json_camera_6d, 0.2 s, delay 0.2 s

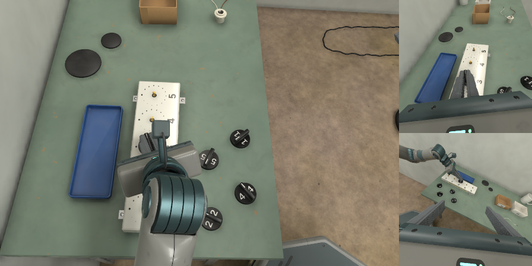R 294 -214 492, -77 40 49, -28 -91 29, 128. L -106 15 637, -28 -30 91, 94 -27 20, 8. Camera 647, 6 -45 -89
{"right": {"position": [0.294, -0.214, 0.492], "rotation": [-0.568, -0.088, -0.818, -0.280, -0.914, 0.293], "gripper": 0.128}, "left": {"position": [-0.106, 0.015, 0.637], "rotation": [-0.186, -0.914, -0.360, 0.941, -0.271, 0.202], "gripper": 0.008}}

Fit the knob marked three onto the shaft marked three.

{"right": {"position": [0.293, -0.214, 0.493], "rotation": [-0.569, -0.087, -0.818, -0.280, -0.914, 0.292], "gripper": 0.128}, "left": {"position": [-0.106, 0.020, 0.649], "rotation": [-0.191, -0.918, -0.348, 0.941, -0.272, 0.200], "gripper": 0.000}}
